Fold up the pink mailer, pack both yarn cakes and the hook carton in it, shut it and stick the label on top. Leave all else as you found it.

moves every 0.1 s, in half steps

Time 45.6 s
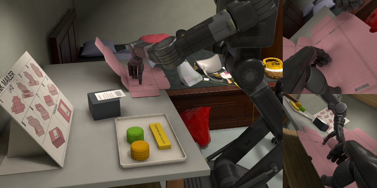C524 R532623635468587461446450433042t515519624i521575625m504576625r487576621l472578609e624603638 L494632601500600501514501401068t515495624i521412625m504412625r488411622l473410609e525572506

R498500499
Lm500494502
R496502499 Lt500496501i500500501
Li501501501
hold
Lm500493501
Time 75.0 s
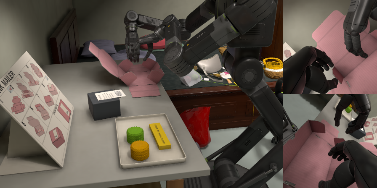C524 R491610626500600500508500400068t515505624i521588626m504588625r487589621l473591609e558580658 L497600592473596496596527494028t515475624i521431625m504432626r488431622l472429609e536583516

R501496498
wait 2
Ri500501500
Rt500496501i501505501m500502501r500495499l500499500
Rt500490501i501509501m501508501r500473491l502484502
Rt500486499i502514499m501514500r502455468l505458492
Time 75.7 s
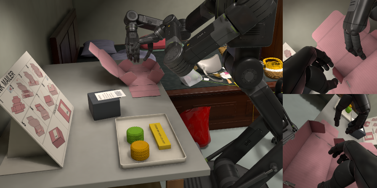C524 R491610626500600500508500400082t515498625i522596626m505594626r487569616l474579610e558580658 L497600592473596496596527494028t515475624i521431625m504432626r488431622l472429609e536583516

Rt500487498i502512498m502515499r503461452l507450467
Rr502481461l504469452
Rl501493463
Rm500501500
Rr500500498
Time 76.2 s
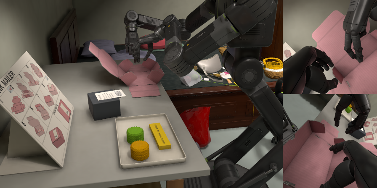C524 R491610626500600500508500400096t515487623i524606624m506606625r490539570l479539561e558580658 L497600592473596496596527494029t515475624i521431625m504432626r488431622l472429609e536583516

Rr500500498l500500498 Lt500501500i500499501m500499500
Rr500500498 Lt500508501i500491502m500495500r500504498
Rr500500498 Lt499520502i501480502m501483502r501518487l503512496
Lt500529500i502470499m502471501r502530466l506527482
Rr500500498 Lt500528497i502477498m502470499r502524456l506529464
Rr500501499 Li501486498m501480498r501509462l504518460
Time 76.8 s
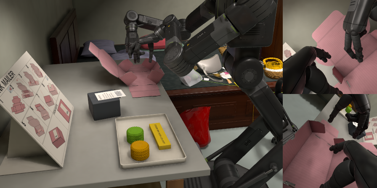C524 R491610626500600500508500400096t515487623i524606624m506606625r490539567l478539560e558580658 L497600592473596496596527494086t515503625i523401626m506403627r490461587l478457589e536583516

Rr500501499 Lt500509498i501493498r500499480l501505474
hold
Lr500499497
Ll501500498
R504496501500504500500t500505501i500495501m500495500 L504500489502506501500t500491501i500505500m500504499l500499496
R508492508500516498500t500510501i500490501m500489500 L510504475503518503500t500488501i500510500m500510499e484496448
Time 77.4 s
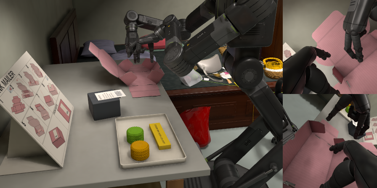C524 R491610626500600500508500400096t515488623i524605624m506606625r490540566l478539560e558580659 L497600592473596497596527494096t515512623i524397625m506395626r490460566l479462562e536584515

R514488515499526494500t500511501i500488500m500488500 L515508459505528503500t500488501i500510500m500511500e477494419
R514486517499530494500t500512500i500489500m500488500 L516508455505532503500t500489500m500513500e482498408
R514486517499530494500t500511500i500489500m500488500 L516508455505532505500t500487500i500507499m500512500e497504408
R515486519499530494500t500512500i500488500m500488500 L516508455505534505500t500488500i500511500m500512500e502504407
R517488519498530492500t500513500i500489500m500488500 L516508455505534505500t500495500i500511500m500511500e511506407
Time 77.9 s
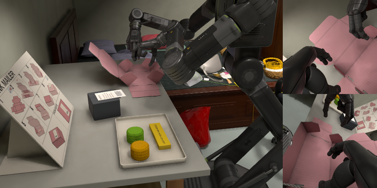C524 R494607630504600498486499401066t515506624i524586626m506587625r490540566l478539560e565580663 L500602584470595507591531472064t515491624i524412625m506413625r490460566l478461560e533583493

R515488519498530492500t500512500i500488500m500488500 L516510455505534503500t500496500i500505500m500505500e519508407
R514486517499528494500t500510500i500495500m500493500 L516508455507532504500t500497500i500504500m500504500e521500409
R515486519499528494500t500502500i500495500m500495500 L516510455507532504500t500497500
R515486519499530494500t500502500i500497500m500497500 L516510455505534505500t500496500i500504500m500503500
R515486519499530494500i500499500m500499500 L514508456505534503500t500499500i500501500m501500500
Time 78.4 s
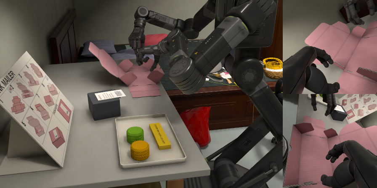C524 R497605635509599495462498408039t515519624i524573625m506573625r490540566l478539560e572580667 L504605573470593520578536449048t515485624i524422626m506422625r490460566l478461560e537583470

R515488519499530494500t501510498i500495499m500495499r500500498l501500499 L514508456505534503500
R514488517499530494500t500502500i500499500m500499500r501500500l501500500 L515508457505532505500m500499500
R514488517499530494500t501506499i500496499m500496499r500500499l500500499 L514508456505532505500
R515486519498530492500t500497501i500502501m500502501r500500501l500500501 L514510456505534505500
R515488519498530492500 L514510456507534502500
